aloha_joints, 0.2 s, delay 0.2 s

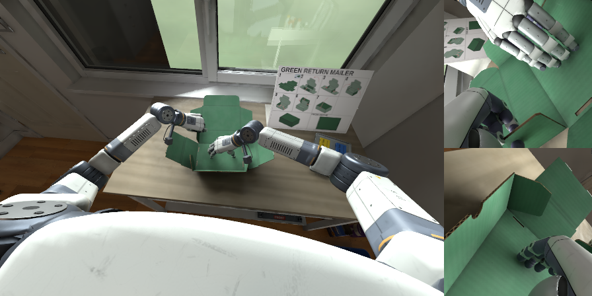R joints 55 20 -82 86 77 -49 -43, 471 70 756, 12 3 -99, -16 99 1, 90, tips 15 -7 125, 21 100 125, 4 98 125, -13 99 121, -28 98 106. L joints 27 42 -34 96 67 -57 -64, 570 208 796, 41 7 -91, -16 99 1, 0, tips 17 -38 106, 20 -52 108, 6 -44 65, -10 -40 58, -21 -40 52. Torso joints 678. Base. Head 10 57. Camera 115 11 1377, 54 9 -84, 17 -99 0
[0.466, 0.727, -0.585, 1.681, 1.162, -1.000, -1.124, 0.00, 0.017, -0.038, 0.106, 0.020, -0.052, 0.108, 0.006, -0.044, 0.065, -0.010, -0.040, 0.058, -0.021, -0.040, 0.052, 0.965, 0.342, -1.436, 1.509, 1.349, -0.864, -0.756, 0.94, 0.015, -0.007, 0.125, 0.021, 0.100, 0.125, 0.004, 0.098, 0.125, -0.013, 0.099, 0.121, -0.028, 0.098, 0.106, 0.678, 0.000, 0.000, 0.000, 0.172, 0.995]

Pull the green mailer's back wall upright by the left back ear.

[0.326, 0.792, -0.564, 1.855, 1.049, -0.895, -1.054, 0.00, 0.020, -0.054, 0.095, 0.023, -0.035, 0.095, 0.006, -0.045, 0.063, -0.011, -0.042, 0.056, -0.021, -0.041, 0.051, 0.946, 0.329, -1.447, 1.460, 1.357, -0.857, -0.785, 0.79, 0.020, 0.007, 0.125, 0.021, 0.096, 0.126, 0.003, 0.101, 0.127, -0.013, 0.100, 0.121, -0.028, 0.099, 0.105, 0.677, 0.000, 0.000, 0.000, 0.174, 0.993]
